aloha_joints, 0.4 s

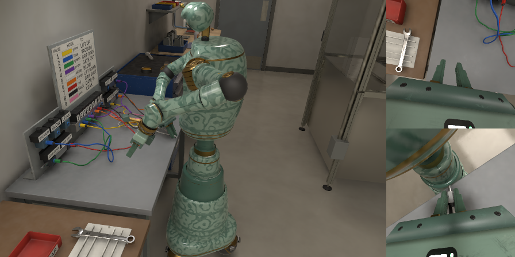R joints 59 20 -104 107 102 -78 -50, 181 -4 15, -48 18 -86, 36 93 0, 16. L joints 69 126 -94 138 81 -41 31, 256 482 204, 50 0 -87, 0 -100 0, 26. Torso joints 422. Base. Camera -81 1394 827, 10 -88 -47, -99 -14 5
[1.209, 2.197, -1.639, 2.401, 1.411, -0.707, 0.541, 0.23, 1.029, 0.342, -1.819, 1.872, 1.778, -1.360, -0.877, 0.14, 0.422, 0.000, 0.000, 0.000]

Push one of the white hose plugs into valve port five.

[1.209, 2.196, -1.640, 2.400, 1.411, -0.707, 0.541, 0.23, 1.057, 0.346, -1.815, 1.904, 1.799, -1.372, -0.850, 0.00, 0.422, 0.000, 0.000, 0.000]
